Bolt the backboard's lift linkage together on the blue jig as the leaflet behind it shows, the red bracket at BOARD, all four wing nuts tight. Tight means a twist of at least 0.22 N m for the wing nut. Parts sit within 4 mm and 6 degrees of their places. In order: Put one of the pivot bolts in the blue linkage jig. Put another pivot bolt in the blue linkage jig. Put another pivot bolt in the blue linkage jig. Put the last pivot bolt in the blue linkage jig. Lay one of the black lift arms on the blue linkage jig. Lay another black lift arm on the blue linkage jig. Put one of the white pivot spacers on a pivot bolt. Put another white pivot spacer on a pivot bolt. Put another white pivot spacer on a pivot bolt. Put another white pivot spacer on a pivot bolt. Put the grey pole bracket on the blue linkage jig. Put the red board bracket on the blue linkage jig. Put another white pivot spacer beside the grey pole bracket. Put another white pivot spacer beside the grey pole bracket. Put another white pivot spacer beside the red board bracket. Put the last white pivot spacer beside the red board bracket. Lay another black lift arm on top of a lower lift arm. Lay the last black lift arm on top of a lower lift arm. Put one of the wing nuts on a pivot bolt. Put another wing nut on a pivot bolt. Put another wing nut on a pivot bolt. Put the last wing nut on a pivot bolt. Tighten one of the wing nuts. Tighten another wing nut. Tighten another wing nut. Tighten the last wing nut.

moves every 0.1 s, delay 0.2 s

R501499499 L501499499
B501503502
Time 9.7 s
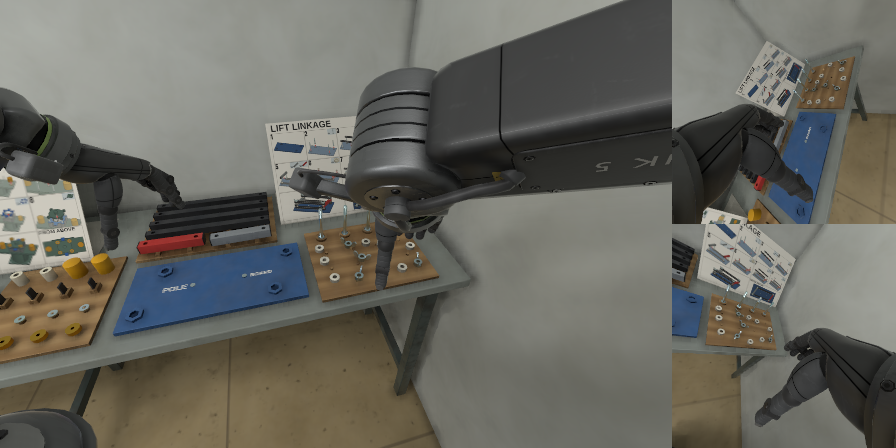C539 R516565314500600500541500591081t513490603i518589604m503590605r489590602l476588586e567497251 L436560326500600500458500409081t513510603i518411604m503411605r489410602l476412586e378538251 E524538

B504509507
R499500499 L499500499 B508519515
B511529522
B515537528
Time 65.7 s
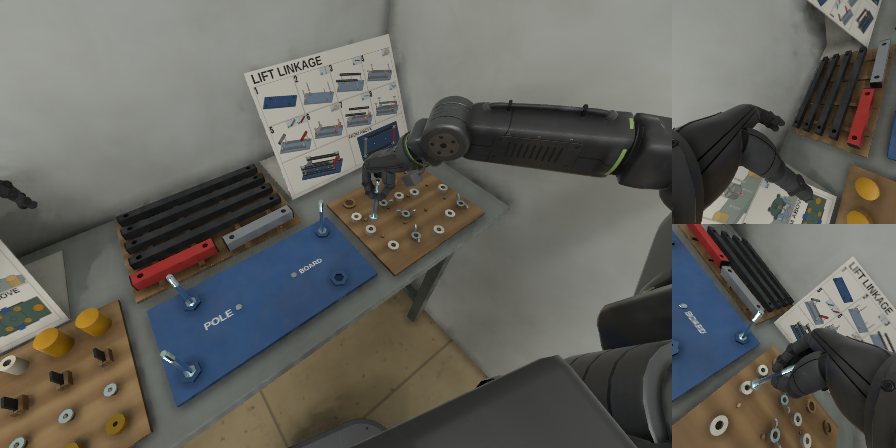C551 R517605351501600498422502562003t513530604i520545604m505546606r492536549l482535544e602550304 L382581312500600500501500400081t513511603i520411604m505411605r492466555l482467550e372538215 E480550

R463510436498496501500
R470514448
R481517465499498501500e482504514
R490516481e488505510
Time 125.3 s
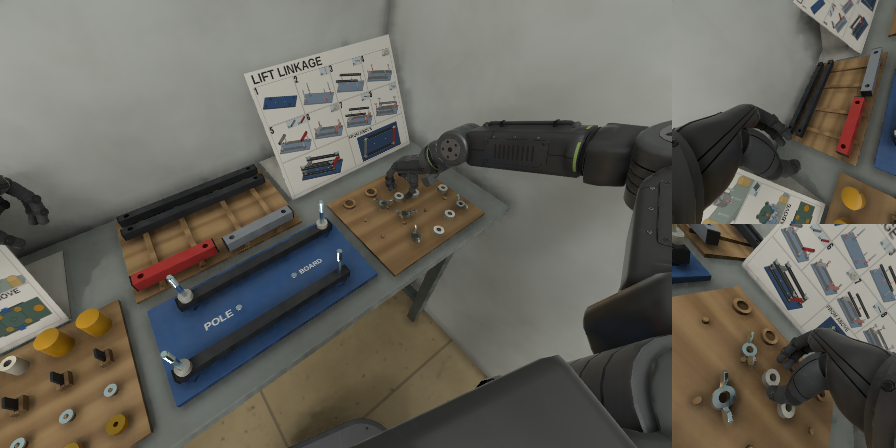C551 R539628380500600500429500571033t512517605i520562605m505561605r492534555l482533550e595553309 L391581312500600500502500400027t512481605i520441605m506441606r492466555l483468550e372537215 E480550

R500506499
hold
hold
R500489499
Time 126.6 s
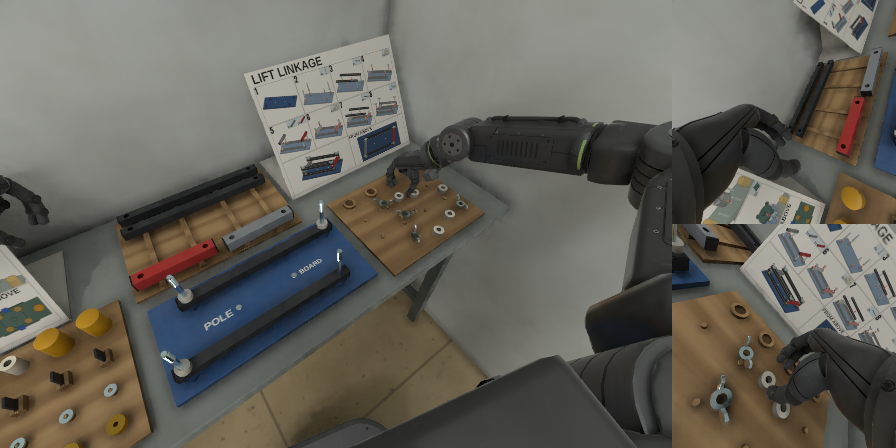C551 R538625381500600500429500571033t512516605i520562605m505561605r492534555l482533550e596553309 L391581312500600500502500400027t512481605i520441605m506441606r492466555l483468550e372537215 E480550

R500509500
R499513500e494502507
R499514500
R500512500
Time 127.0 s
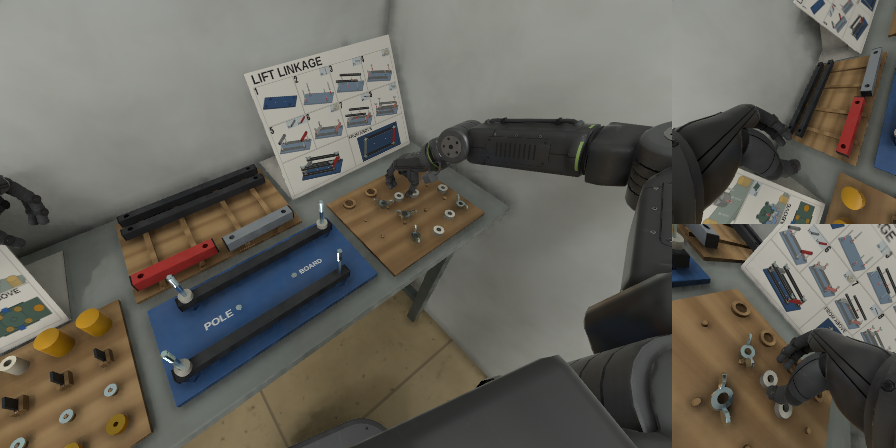C551 R538627381500600500429500571033t512516605i520562605m505561605r492534555l482533550e596553309 L391581312500600500502500400027t512481605i520441605m506441606r492466555l483468550e372537215 E480550

R501510499
hold
hold
R500500499
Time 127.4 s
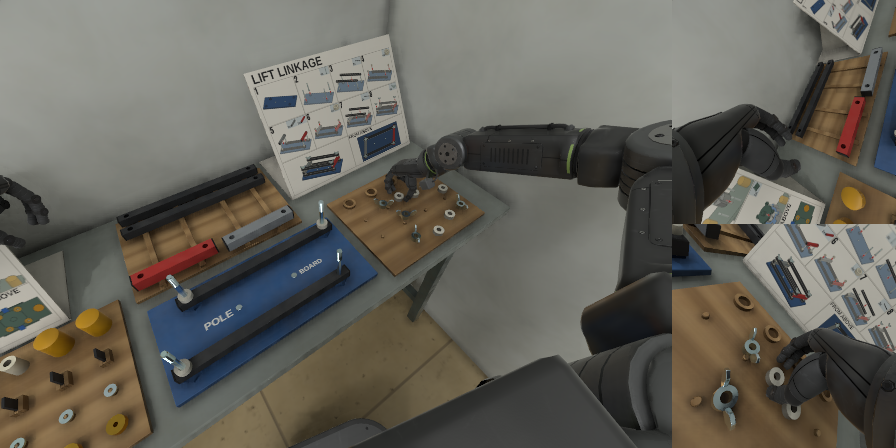C551 R538631381500600500429500571033t512516605i520562605m505561605r492534555l482533550e594554310 L391581312500600500502500400027t512481605i520441605m506441606r492466555l483468550e372537215 E480550

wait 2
R500500499t500505500i500495500m501495500
hold
R500500499t500505500i500495500m500495500
Rt500505500i500495500m500494500
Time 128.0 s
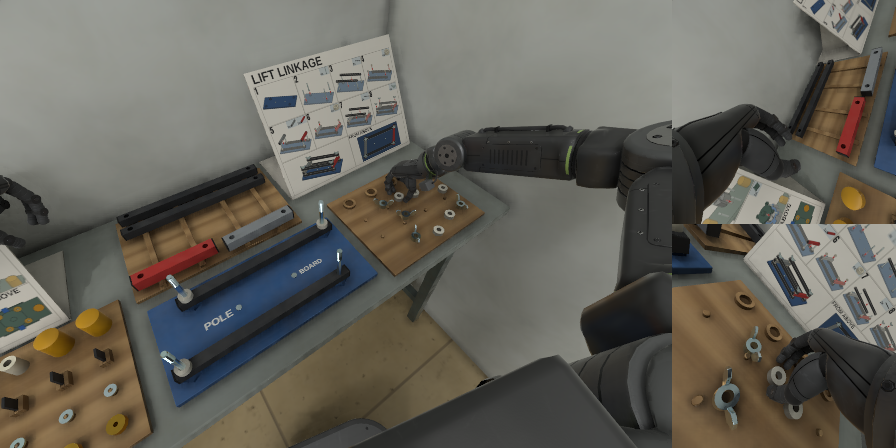C551 R538631381500600500429500571029t512518605i520560605m505559606r492534555l482533550e594555311 L391581312500600500502500400027t512481605i520441605m506441606r492466555l483468550e372537215 E480550

Rt500505500i500495500m500494500
Rt500505500i500495500m500494500
Rt500501500i500494500
Rt500505499i499498500m500498499
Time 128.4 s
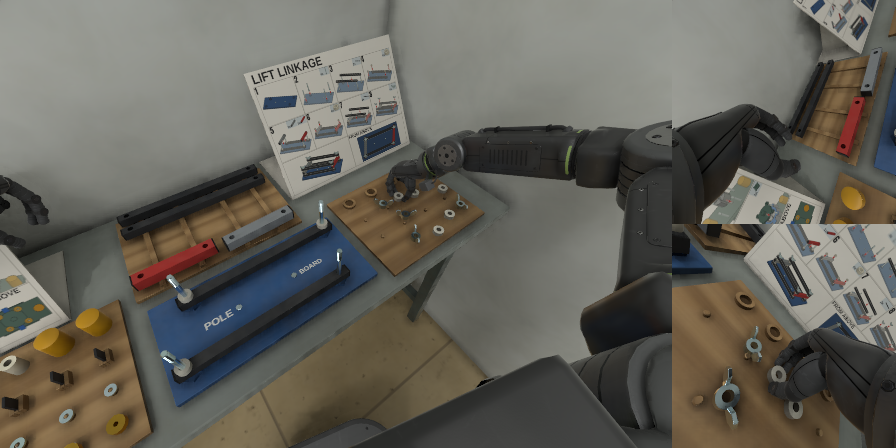C551 R538631381500600500429500571019t512522605i520554606m506553606r492534555l482533550e594555311 L391581312500600500502500400027t512481605i520441605m506441606r492466555l483468550e372537216 E480550

Rt501510497i499497499m500497498r500500498l500500499
Rt501514496i499496498m500496497l501500498
Rr500500497
Ri499494498m499494498l501500498
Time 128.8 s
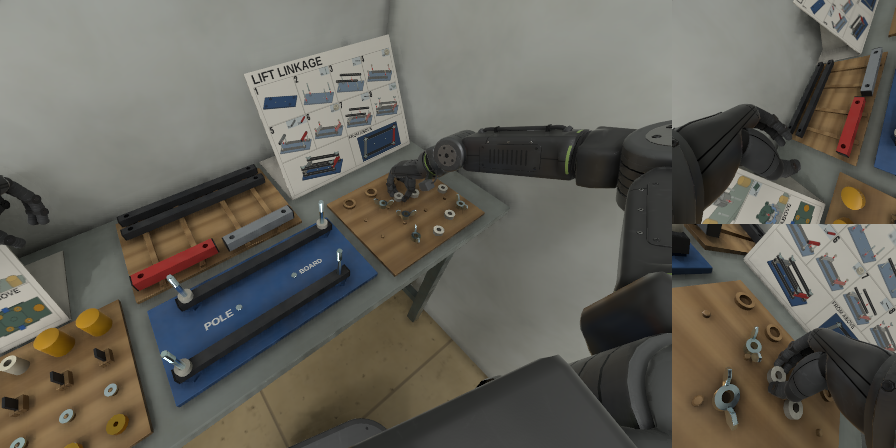C551 R538631381500600500429500571017t512523605i520553606m506552605r492534555l482533550e594555311 L391581312500600500502500400027t512481605i520441605m506441606r492466555l483468550e372537216 E480550

R499490497500499500500i499493498r500500498l501500498
R496471493500497500500r500500498
R488454481500494500500m500494498r500500498l500500498
R478446465500492500500
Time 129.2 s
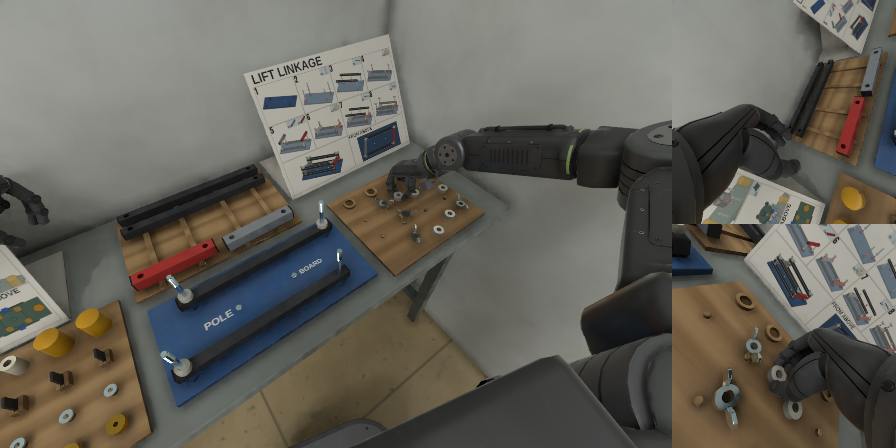C551 R538630380500600500429500570016t512524604i520553606m505551605r492534552l483533547e594554310 L391581312500600500502500400027t512481605i520441605m506441606r492466555l483468550e372537215 E480550

R469449450500490500500r500500498l500500498
R463456441500490500500e513484486
R460463436500489500500
R458469432499489500500r500501498l500501499
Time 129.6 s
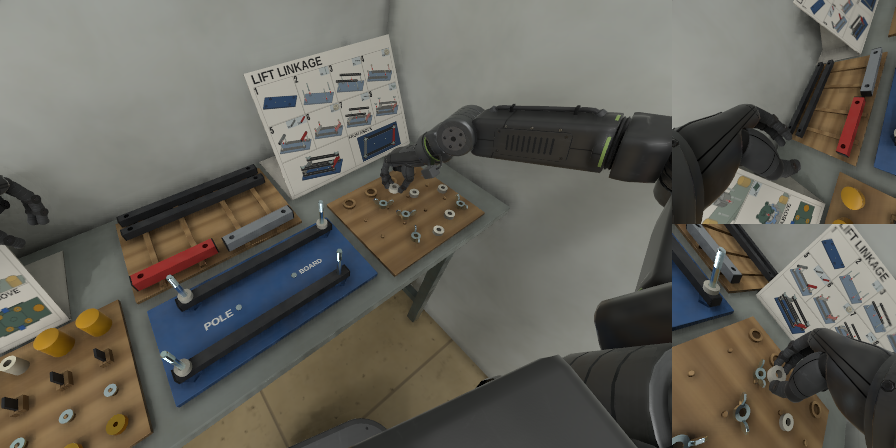C551 R532615371500600501424499565016t512524604i520553605m505551605r492533550l482533545e600549305 L391581312500600500502500400027t512481605i520441605m506441606r492466555l483468550e372537215 E480550

R456475430499489500500
R455479429499489500500
R456484430499490500500e489488510
R458490433499490500500e483487515
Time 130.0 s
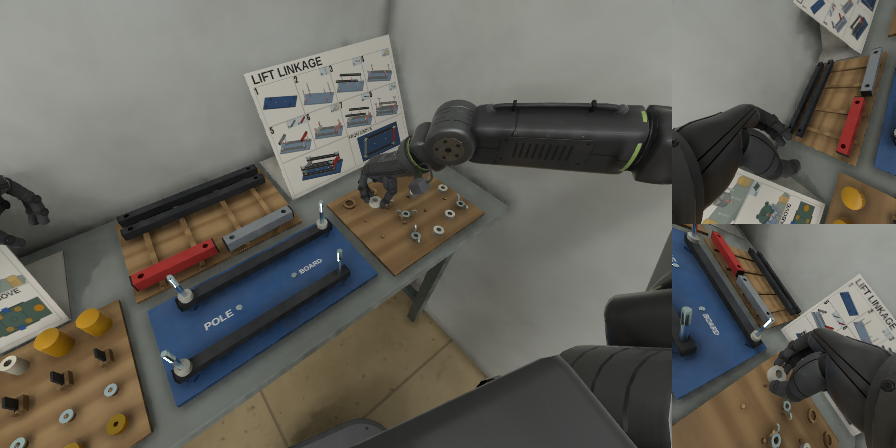C551 R516603347500600501416499554016t512524604i520553605m505551605r492534548l482534544e602546302 L391581312500600500502500400027t512481605i520441605m506441606r492466555l483468550e372537216 E480550

R465499443499492500500r500501499l500501499e480490517
R476508460499493501500
R486511476
R494508489
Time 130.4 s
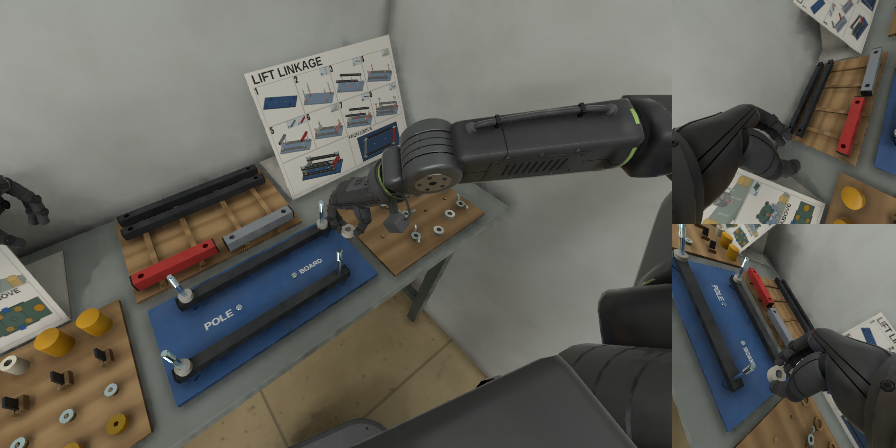C551 R503601326501600501410500544016t512524604i520553605m505551605r492535548l482535543e598542307 L391581312500600500502500400027t512481605i520441605m506441606r492466555l483468550e372537216 E480550

hold
hold
hold
hold
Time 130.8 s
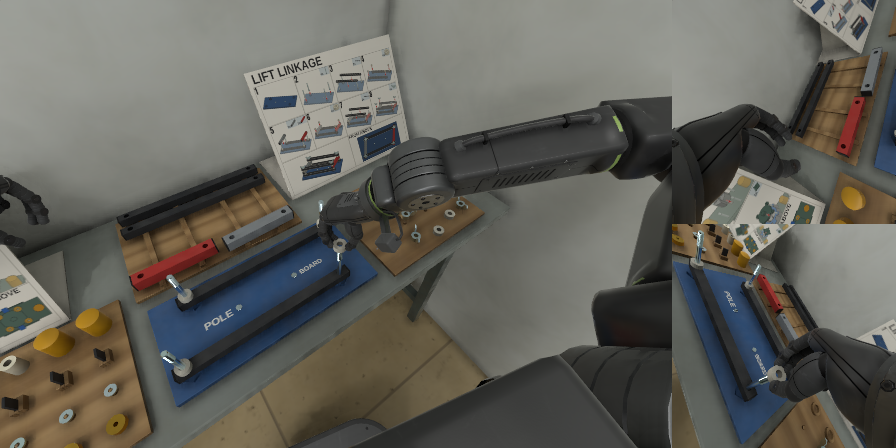C551 R500603322500600500409500542016t512524604i520553605m505551605r492535547l482535543e595542309 L391581312500600500502500400027t512481605i520441605m506441606r492466555l483468550e372537216 E480550

R501500499
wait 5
R500501499
R500504499500500499500
R500506499
R500506499
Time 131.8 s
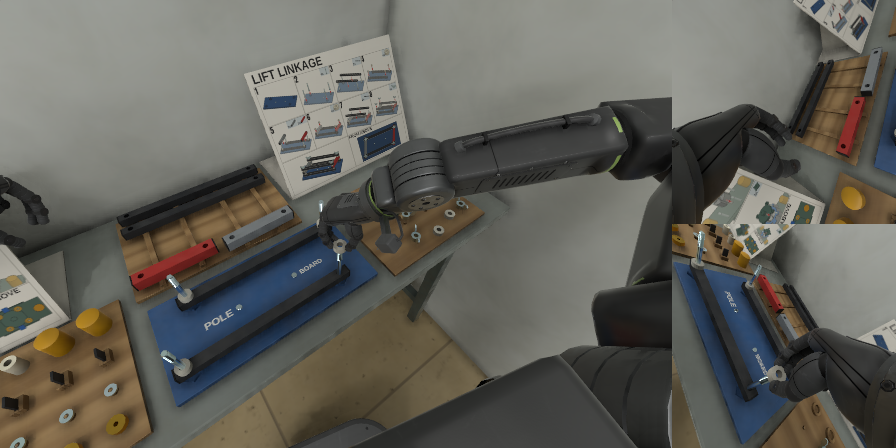C551 R500604322500600500409500542016t512524604i520553605m505551605r492535547l482535543e595543309 L391581312500600500502500400027t512481605i520441605m506441606r492466555l483468550e372537216 E480550

R500506499
R501505498
R501504499
hold
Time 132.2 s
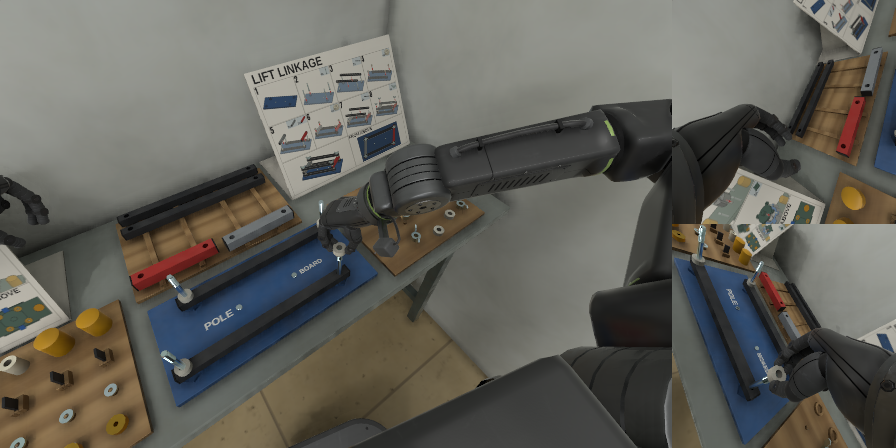C551 R500606322501600500409501542016t512524604i520553605m505551605r492535547l482535543e594543310 L391581312500600500502500400027t512481605i520441605m506441606r492466555l483468550e372537216 E480550

hold
hold
R501514499
R501528499
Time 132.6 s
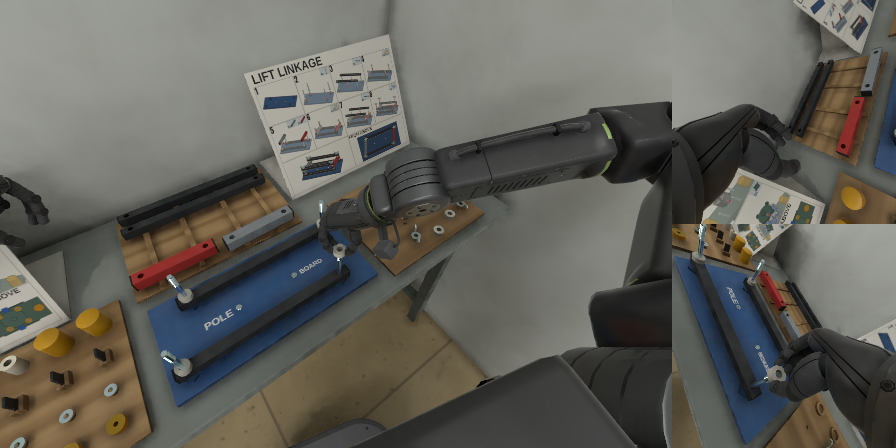C551 R500607322501600500409500542016t512524604i520553605m505551605r492535547l482535543e594544310 L391581312500600500502500400027t512481605i520441605m506441606r492466555l483468550e372537216 E480550

R501538499
R501538499
R501532499
R500524498e494510505
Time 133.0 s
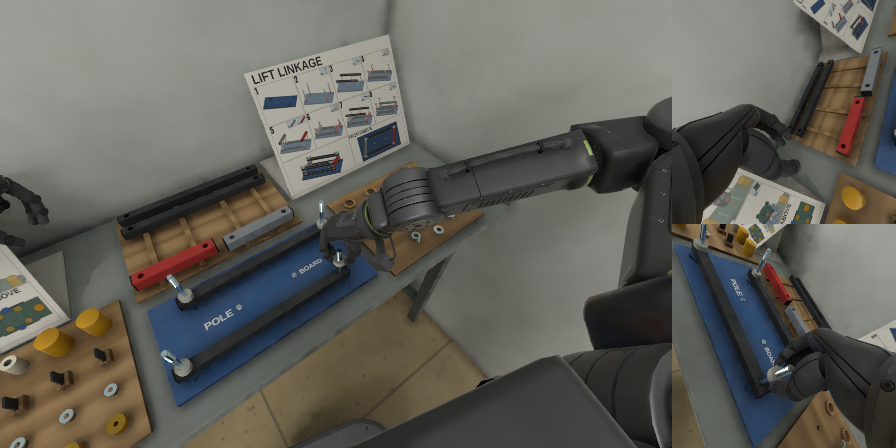C551 R500616322501600500409501542016t512524604i520553605m505551605r492535547l482535543e593547311 L391581312500600500502500400027t512481605i520441605m506441606r492466555l483468550e372537216 E480550

R500514499
Rt502511498i498492498r499501500
R501502499
R501500499
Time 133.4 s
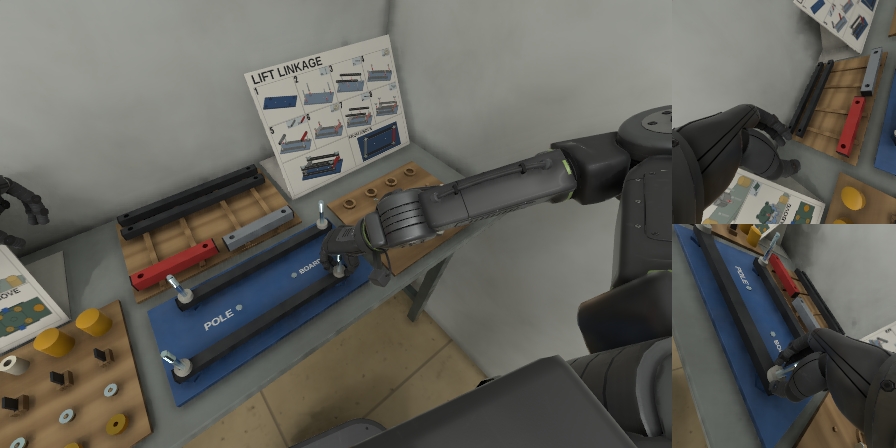C551 R500624322501600500409501542016t512524604i520553605m505551605r492535547l482535543e591552313 L391581312500600500502500400027t512481605i520441605m506441606r492466555l483468550e372537216 E480550

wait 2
R501499499t501506499i500496499m500498499
Rt500500499i501500500m500499500
R501498499t500499500i500501500m500501500
R501494499t500498500i499502500m500502500
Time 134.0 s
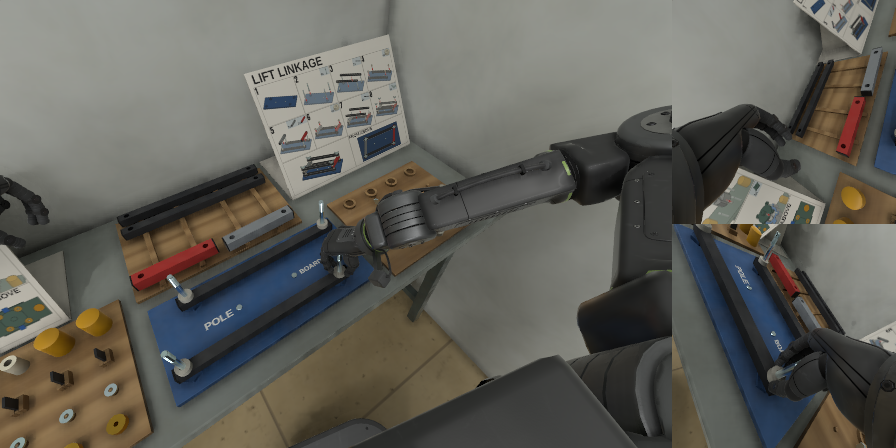C551 R500624322501600500409500542016t512523605i520553606m505551605r491536547l482535543e591552313 L391581312500600500502500400027t512481605i520441605m506441606r492466555l483468550e372537216 E480550

R500480499t500498500i499502500m500502500
R500462499t500497500i499503500m500503500
R500445500t500493500i500508500m500509500r500500501l500499503
R498436501500501500500t500495500r500498505e505470492
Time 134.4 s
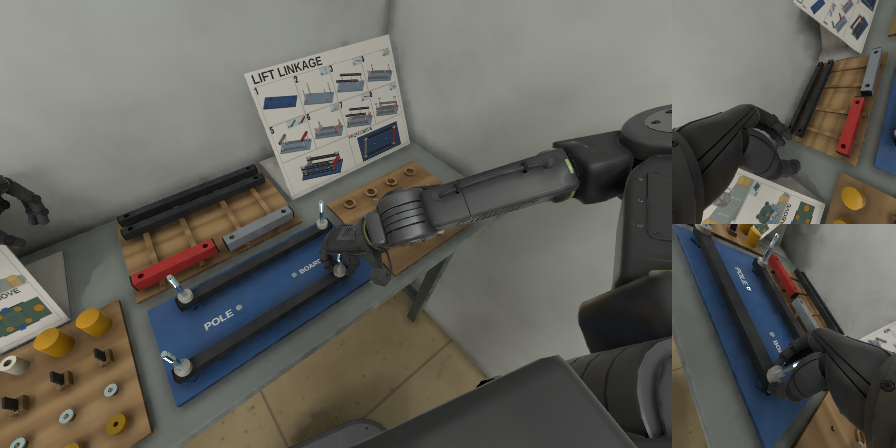C551 R500623322501600500409501542020t512521605i520555606m505553606r491536547l482535543e592551312 L391581312500600500502500400027t512481605i520441605m506441606r492466555l483468550e372537215 E480550

R484442510500506500500r500499504l501498505e489467503
R468456521499511500500t501500499
R453478532499514500500r500500502l500500502
R445496537500516500500l500500501
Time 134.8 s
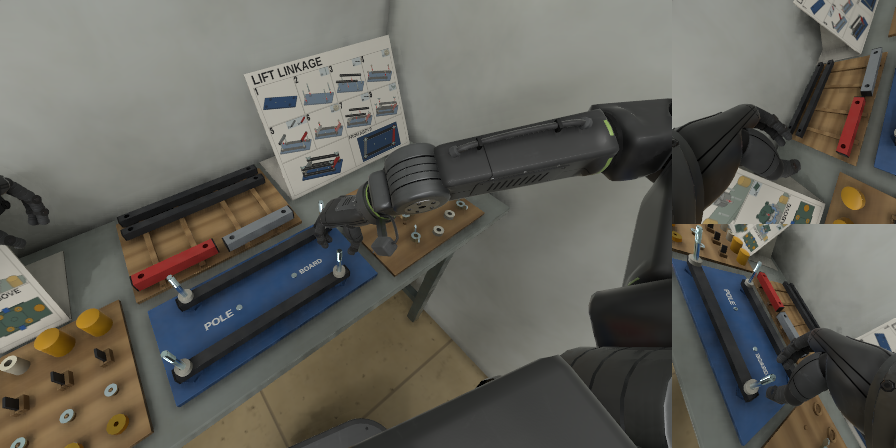C551 R499603323500600501410500544034t512515605i519562606m505562606r491534551l482534546e593542310 L391581312500600500502500400027t512481605i520441605m506441606r492466555l483468550e372537216 E480550

R442511539501517500500r500500502l500500502
R441519539501517501500e430505526
R443526538501517501500r500500502
R446531536501517501500
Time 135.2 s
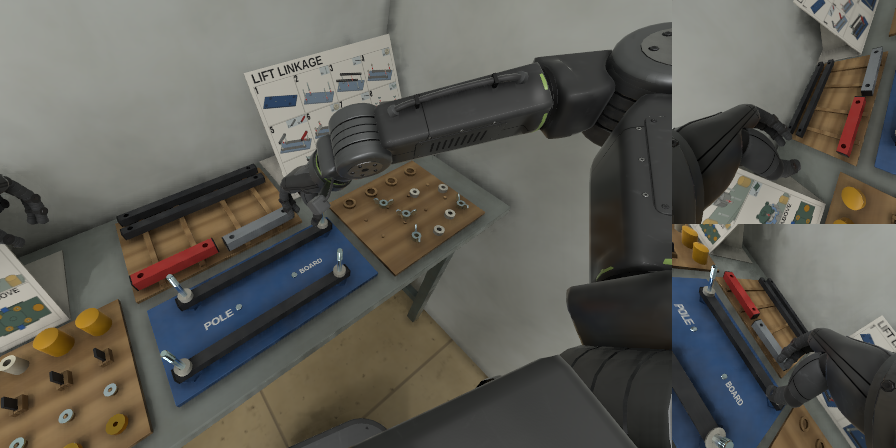C551 R485598333501600499418502557034t513516604i520563606m505562606r491534553l482533548e574536320 L391581312500600500502500400027t512481605i520441605m506441606r492466555l483468550e373536216 E480550

R452535532502516501500
R460537527502514501500
R474534518502510501500r500499501
R487528510502507501500
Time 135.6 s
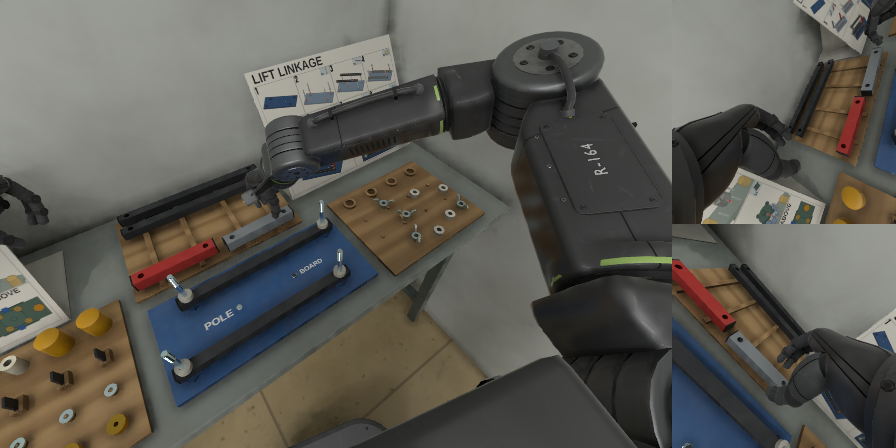C551 R463608348502600499432502574034t513516604i520563606m505562606r491534555l482533550e551541326 L391581312500600500502500400027t512481605i520441605m506441606r492466555l483468550e373537215 E480550

R496518504
R500510501501502501500
Re496501500
R501501499
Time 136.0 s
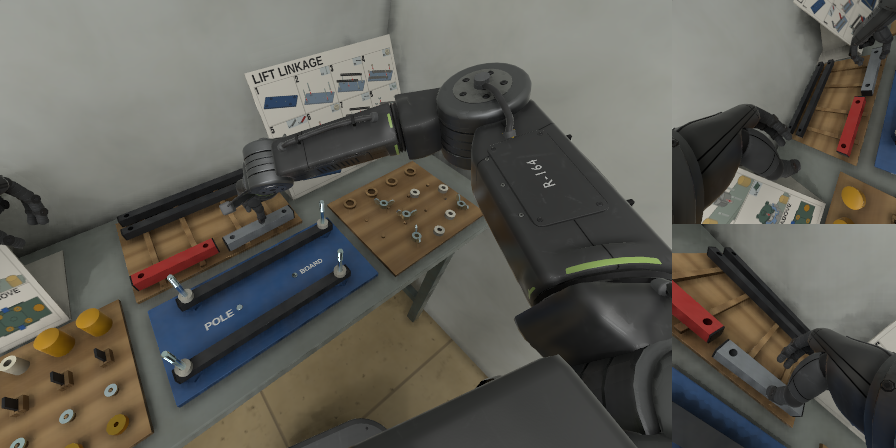C551 R456618352501600500440501580034t513516604i520563606m505562606r491534556l482533550e542548327 L391581312500600500502500400027t512481605i520441605m506441606r492466555l483468550e373537215 E480550

hold
hold
R501507499
R501515499500501500500
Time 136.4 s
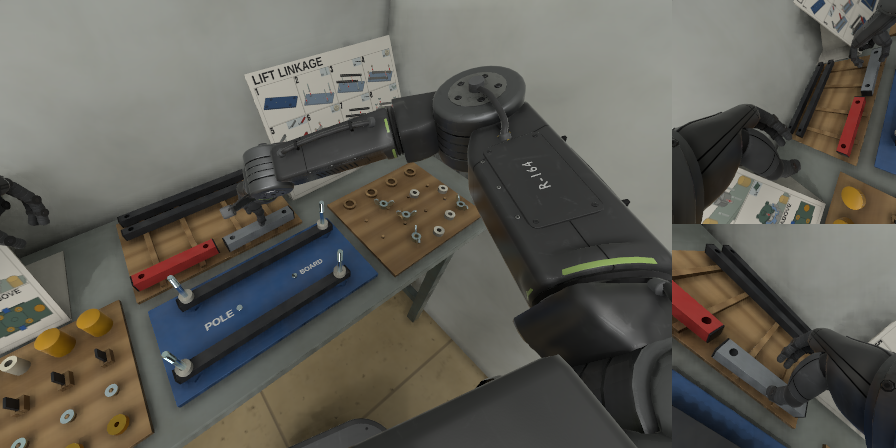C551 R456619353500600500440500580034t513516604i520563606m505562606r491534556l482533550e541549327 L391581312500600500502500400027t512481605i520441605m506441606r492466555l483468550e373537215 E480550

R501521499
R501520499
R502517499
R502513499
